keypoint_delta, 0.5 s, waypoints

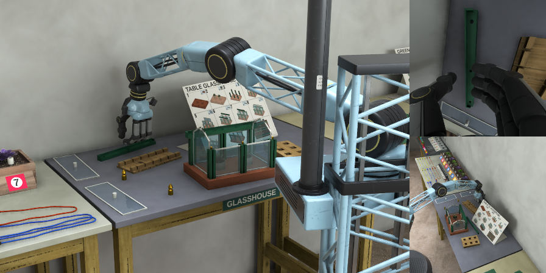R -276 737 2252, -17 97 15, 72 23 -65, 33, tips 0 -60 176, 30 -4 167, 0 -4 167, -30 -4 167. Base. Camera 792, 0 31 95, 100 1 0

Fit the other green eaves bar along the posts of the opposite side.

R500543501503500497497498503t500500500i500500500m500500500r500500500
